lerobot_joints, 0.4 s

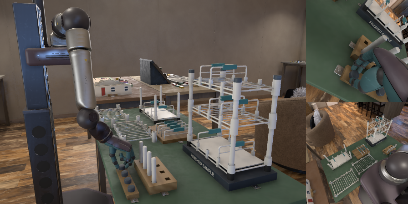R joints 82 92 -1 68 -108 -40 32, 231 -450 33, 0 0 -100, 100 1 0, 17, tips 15 30 125, 24 61 125, 6 63 125, -10 40 64, -21 40 58. Torso joints 890. Base. Camera 83 -1282 481, 31 92 -23, 95 -32 -1
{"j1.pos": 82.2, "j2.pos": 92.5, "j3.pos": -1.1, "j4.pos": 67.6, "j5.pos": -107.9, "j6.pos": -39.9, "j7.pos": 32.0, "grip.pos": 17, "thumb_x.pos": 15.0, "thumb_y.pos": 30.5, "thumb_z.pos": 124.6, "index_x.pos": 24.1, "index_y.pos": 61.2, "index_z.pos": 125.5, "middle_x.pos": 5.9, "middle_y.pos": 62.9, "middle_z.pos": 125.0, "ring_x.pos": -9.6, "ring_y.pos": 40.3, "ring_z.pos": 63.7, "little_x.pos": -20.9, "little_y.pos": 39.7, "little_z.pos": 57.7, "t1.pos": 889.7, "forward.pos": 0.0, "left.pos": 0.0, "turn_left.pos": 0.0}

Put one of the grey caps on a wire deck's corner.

{"j1.pos": 82.0, "j2.pos": 86.7, "j3.pos": -0.1, "j4.pos": 75.9, "j5.pos": -106.7, "j6.pos": -38.7, "j7.pos": 28.1, "grip.pos": 2, "thumb_x.pos": 16.0, "thumb_y.pos": 43.2, "thumb_z.pos": 120.6, "index_x.pos": 23.0, "index_y.pos": 55.8, "index_z.pos": 123.8, "middle_x.pos": 5.9, "middle_y.pos": 58.6, "middle_z.pos": 123.5, "ring_x.pos": -9.6, "ring_y.pos": 40.2, "ring_z.pos": 59.4, "little_x.pos": -20.9, "little_y.pos": 39.5, "little_z.pos": 54.9, "t1.pos": 889.6, "forward.pos": -0.1, "left.pos": -0.1, "turn_left.pos": 0.0}
